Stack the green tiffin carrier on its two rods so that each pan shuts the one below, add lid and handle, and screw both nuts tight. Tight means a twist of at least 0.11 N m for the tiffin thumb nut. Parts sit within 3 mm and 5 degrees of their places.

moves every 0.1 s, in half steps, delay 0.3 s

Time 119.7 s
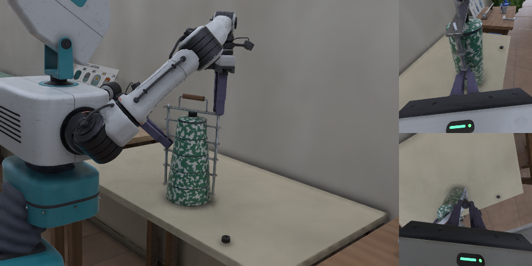C514 R522570590500600500510500401023e505518519 L485604609578558477472500404008e386622640

R502500499500602500500e493494500
R502500499500602500500
R502500499500596500515
R500500500500564500510
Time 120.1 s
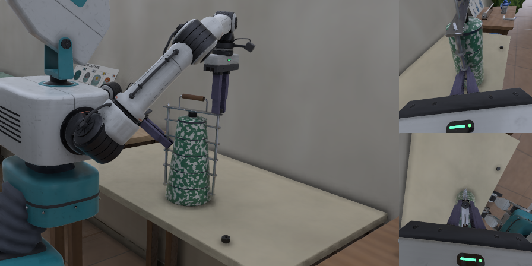C514 R522570590500600500437500422023e501514519 L485604609578558477472500404008e386622640

R500498500500528500500
R500498500500508500500
hold
hold
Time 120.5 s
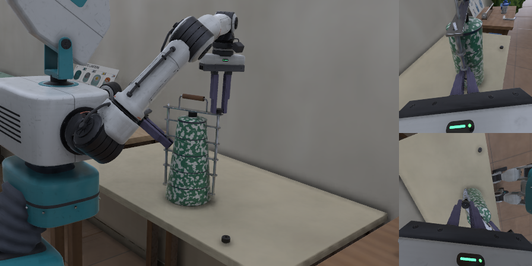C514 R522570590500600500404500471026e499513519 L485604609578558477472500404008e386622640

R500502500
hold
hold
hold
R500500500500456500500
